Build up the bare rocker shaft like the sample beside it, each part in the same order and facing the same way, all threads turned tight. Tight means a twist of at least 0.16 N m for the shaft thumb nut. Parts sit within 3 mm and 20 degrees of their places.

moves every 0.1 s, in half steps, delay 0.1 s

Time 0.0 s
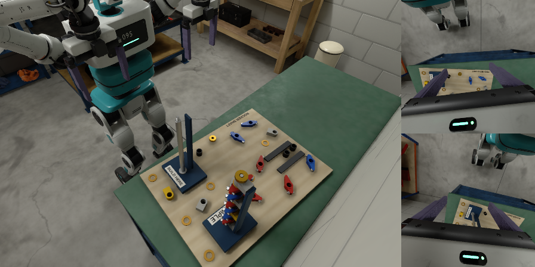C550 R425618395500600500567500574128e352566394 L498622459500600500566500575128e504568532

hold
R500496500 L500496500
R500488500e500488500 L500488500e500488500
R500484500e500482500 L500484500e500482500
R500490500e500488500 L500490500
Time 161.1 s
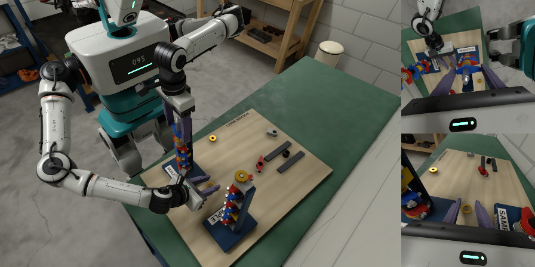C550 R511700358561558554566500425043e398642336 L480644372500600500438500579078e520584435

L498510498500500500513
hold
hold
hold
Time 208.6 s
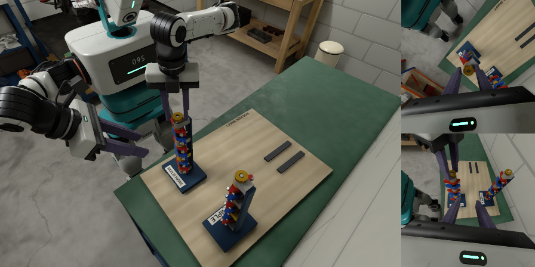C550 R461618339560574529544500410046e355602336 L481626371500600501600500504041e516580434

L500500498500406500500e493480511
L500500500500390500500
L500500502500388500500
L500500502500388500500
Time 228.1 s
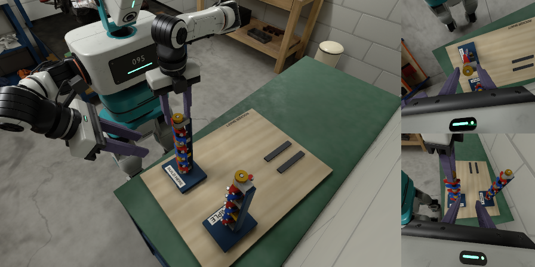C550 R461618339560574529544500410046e355602336 L481627372500600501588500548052e516579434

L498490500
L500476502
L499460510500494500500e484464516
L499448524500486500500e486452530
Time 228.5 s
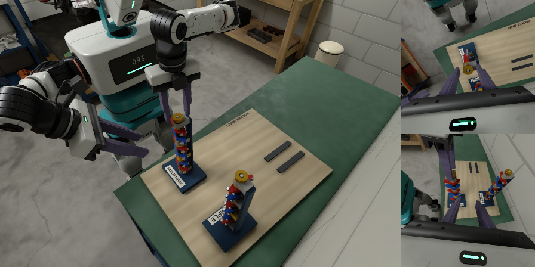C550 R461618339560574529544500410046e355602336 L481624372500600501587500548052e516578434

L503450552500472500500e508458545
L509466578500460500500
L521490590500458500500
L531508591502460500500
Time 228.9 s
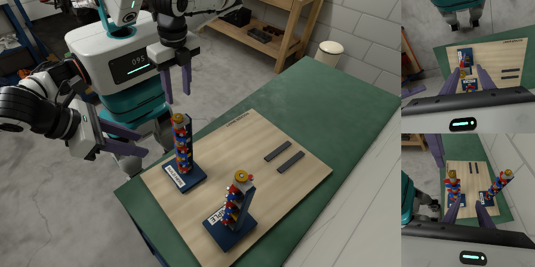C550 R461618339560574530544500410046e355602336 L482615385500600500574500567052e517569444

L529512579502466500500
L523508565502474500500
L517504546502482500500e520496544
L510502527502490500500e510496527
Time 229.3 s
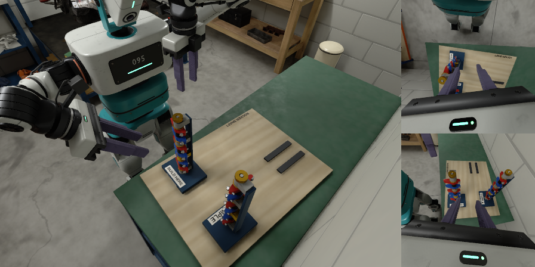C550 R461618339560574530544500410046e355602336 L488617401500600500557500582052e527569459

L504502512e504498512
hold
L500500500500500500500
hold
hold
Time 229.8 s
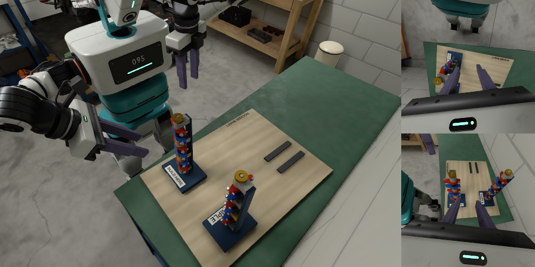C550 R461618339560574529544500410046e355602336 L488617403500600501554499584052e529568463

hold
hold
hold
L502500498
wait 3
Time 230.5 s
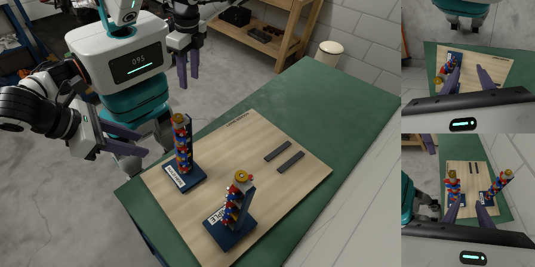C550 R461618339560574529544500410046e355602336 L489617403500600501554499584052e529568463

hold
hold
hold
hold
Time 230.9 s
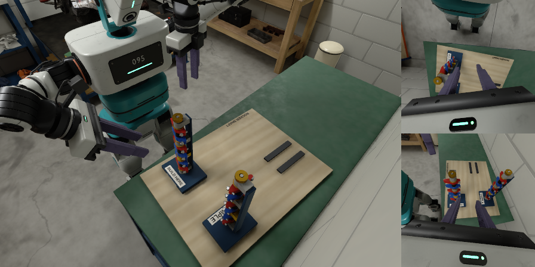C550 R461618339560574529544500410046e355602336 L489617403500600501554499584052e529568463

hold
hold
hold
hold
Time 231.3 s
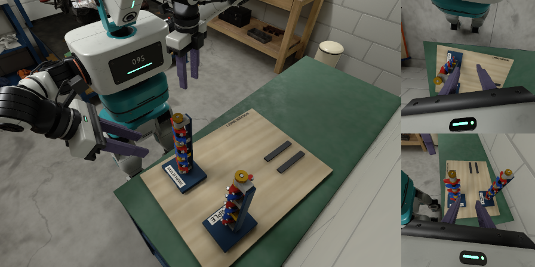C550 R461618339560574529544500410046e355602336 L489617403500600501554499584052e529568463

done
